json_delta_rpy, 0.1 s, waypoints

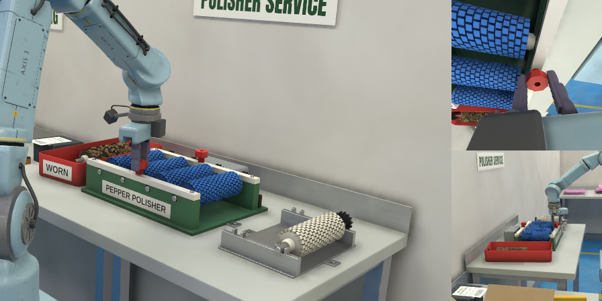R 443 78 99, 1 0 -100, -92 -40 0, 30. Camera -361 -811 404, 75 62 -22, 65 -76 7

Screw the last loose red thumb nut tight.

{"arm": {"position": {"x": -1.7, "y": -9.6, "z": 1.0}, "rotation": {"roll": 0.5, "pitch": 0.2, "yaw": -39.3}, "grip": 0.00}}
